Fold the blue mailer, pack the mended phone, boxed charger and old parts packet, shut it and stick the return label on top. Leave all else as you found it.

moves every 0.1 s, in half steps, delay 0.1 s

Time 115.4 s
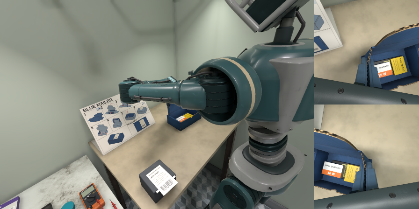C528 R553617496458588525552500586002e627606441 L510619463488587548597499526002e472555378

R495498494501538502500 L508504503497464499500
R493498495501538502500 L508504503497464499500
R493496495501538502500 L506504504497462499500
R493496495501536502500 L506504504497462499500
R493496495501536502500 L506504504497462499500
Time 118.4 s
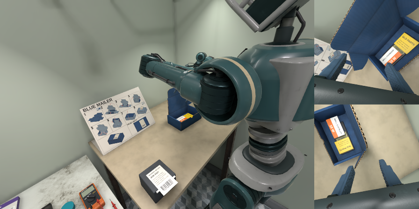C528 R557602502470595501448483584054e626584460 L531604459456574551571564469084e493537399

R509504518505438487500 L511490514500534536500
R506520517505442487500 L501490524509526538500
R504540513505448488500 L488490530521518539500e534492519
R501566506504468494500 L477492536531508536500e537504522
R500582500 L474492537535502530500e535514521
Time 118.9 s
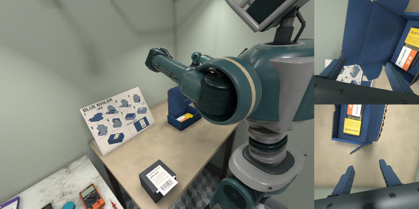C528 R558606506483598493411488544054e621576463 L532602464449554567534584458084e500533404

R499558498 L485494523524500517500
R499520498500500500500
hold
L499500498500500500500
L496502506
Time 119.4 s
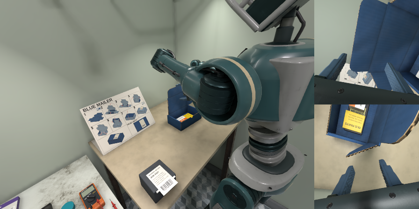C528 R558617506484598492409489539054e621579461 L529600469444534575521594473084e505535406

L475506535500498500500
L456512561500496500500
L461522552
L480530528
L503526501500500500500e496536502
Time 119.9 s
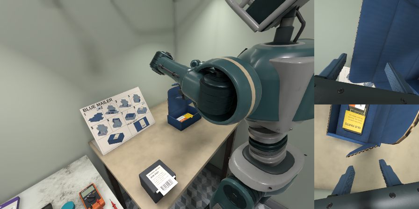C528 R558617506484598492409489539054e622580461 L523602478442534574521594473084e504538406

L516518483e496530500
L522514472
L526520467
L525528468
L524536471
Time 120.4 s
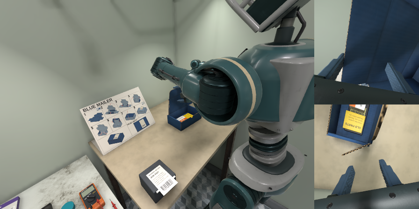C528 R558617506484598492409488539054e622580462 L526606475441532574520595475087e504543407

L519546475494500496506
L516556479
L511560486
L506550490e513528505
L504546494e512528503
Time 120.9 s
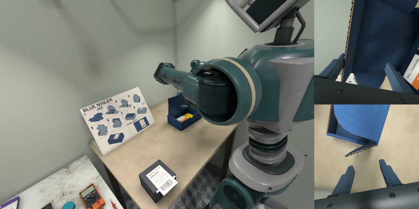C528 R558617506484598492409489539054e622580462 L531615468441533574521594474085e507550408

L498548501e510528502
L492550511e500538496
L487544515e490544489
L491526509e491528491
L496514502
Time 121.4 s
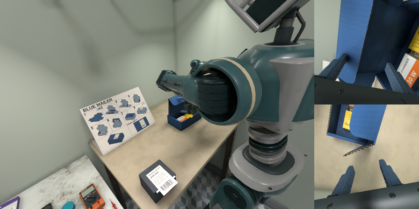C528 R558617506484598492409488539054e622580462 L530626470441533574521594474085e508559408

hold
hold
hold
L525490468
L546474440496500497490
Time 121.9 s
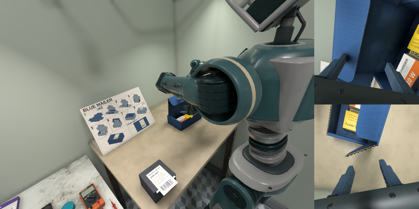C528 R558617506484598492409489539054e622580461 L530627469442534574521594474084e508560407

L545462438484502490500
L530458452471502481473e470454492
L511458468458504474500e448440481
L499456480449506469500e436436469
L492454484446506466500
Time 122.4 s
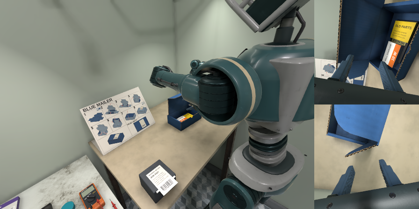C528 R558617506484598492409489539054e621580462 L538617456451559564534580451054e502552405

L484456481447508464500
L462464476453514467500
L437472471459520471500
L420480468465524475500
L413488471472524478500
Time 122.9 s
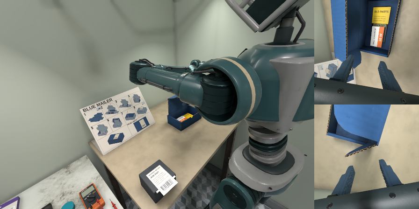C528 R558617506484598492409488539054e622580462 L527607450479592533542539418054e482541390

L410500488477528480500
L414510511481530480500
L419522535487532482500
L429532550492532484500e503526505
L456552550497524488500e514530524
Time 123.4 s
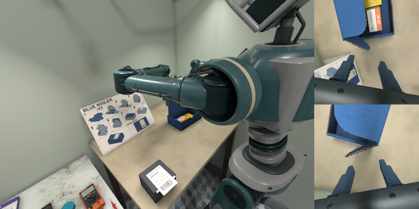C528 R558617506484598492409488539054e622580462 L504610452503598518523516404054e470544375

L483564544498516492500
L498546523
L502518508
hold
hold
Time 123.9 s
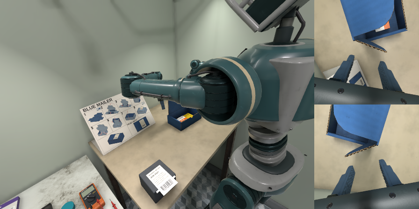C528 R558617506484598492409489539054e622580462 L500620459510598515515514402054e474551380

hold
Re492512493
Re485518487
Re481518485
Re485514487
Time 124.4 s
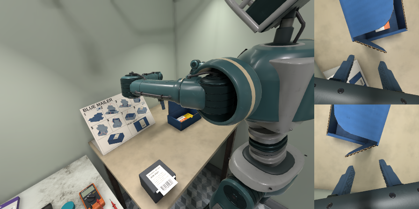C528 R558617506484598492409488539054e620582460 L500620459510598516515514402054e474551380

hold
hold
R496500497501500502500 L503500501501500502510
R488500484507498505500 L518502509504500505500
R479502470511496508510 L531504518507500505500
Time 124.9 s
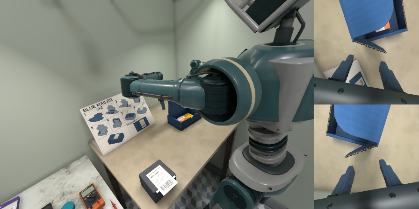C528 R557617506483598493409487539054e618584459 L501620460509598516515515402061e474551380

R478500468508496507500 L533504517
R479500475504498503503 L529502515503500501495
R478500477 L528500516
R477500476500500500487 L528500516500500500485
R480500477 L528500516
